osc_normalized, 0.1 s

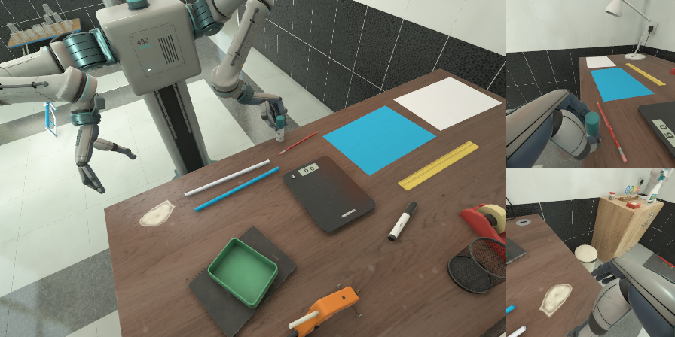R 459 -260 132, 30 36 -89, 43 -88 -21, 93, tips 15 -10 122, 21 103 119, 4 105 123, -13 105 119, -28 102 98. L 488 235 71, 57 8 -82, 14 -99 0, 20, tips 15 -30 121, 21 -65 123, 4 -66 123, -12 -61 120, -28 -63 108. Camera 1042 -136 624, -60 28 -75, 50 86 -8

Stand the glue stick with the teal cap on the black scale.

[0.000, 0.000, 0.000, 0.000, 0.000, 0.000, -1.00, 0.000, 0.000, 0.000, 0.000, 0.000, 0.000, 0.000, 0.000, 0.000, 0.000, 0.000, 0.000, 0.000, 0.000, 0.000, 0.085, -0.005, 0.069, 0.000, 0.000, -0.007, 0.90, -0.001, -0.007, -0.002, -0.002, 0.012, -0.002, 0.000, 0.010, -0.001, 0.000, 0.006, 0.000, 0.000, 0.010, 0.000]
